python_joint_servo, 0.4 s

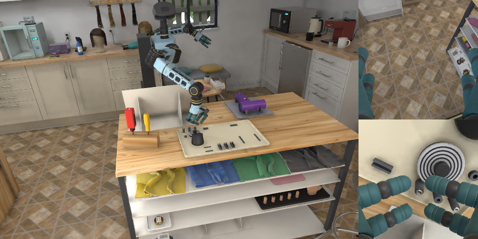R joints 70 129 -103 95 -78 61 -67, 122 -653 56, 0 1 -100, -87 -49 0, 13, tips 19 -14 109, 19 15 109, -19 14 109, -19 -15 109. L joints 84 99 -66 139 -100 53 -60, 463 275 316, 75 -25 -61, -32 -95 0, 112, tips 19 66 131, 19 -66 131, -19 -66 131, -19 66 131. Torso joints 686. Base. Camera -185 -1964 793, 14 88 -46, 98 -18 -6
right.servo_j([1.218, 2.247, -1.791, 1.664, -1.370, 1.068, -1.173])
right.gripper.move(0.013)
right.move_thumb(0.019, -0.014, 0.109)
right.move_index(0.019, 0.015, 0.109)
right.move_middle(-0.019, 0.014, 0.109)
right.move_ring(-0.019, -0.015, 0.109)
left.servo_j([1.458, 1.720, -1.156, 2.428, -1.739, 0.920, -1.053])
left.gripper.move(0.112)
left.move_thumb(0.019, 0.066, 0.131)
left.move_index(0.019, -0.066, 0.131)
left.move_middle(-0.019, -0.066, 0.131)
left.move_ring(-0.019, 0.066, 0.131)
torso.move(0.686)
base.move(0.000, 0.000, 0.000)

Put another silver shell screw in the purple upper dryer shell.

right.servo_j([1.216, 2.244, -1.798, 1.667, -1.379, 1.055, -1.167])
right.move_index(0.019, 0.014, 0.109)
right.move_ring(-0.019, -0.014, 0.109)
left.servo_j([1.458, 1.720, -1.156, 2.428, -1.740, 0.921, -1.052])
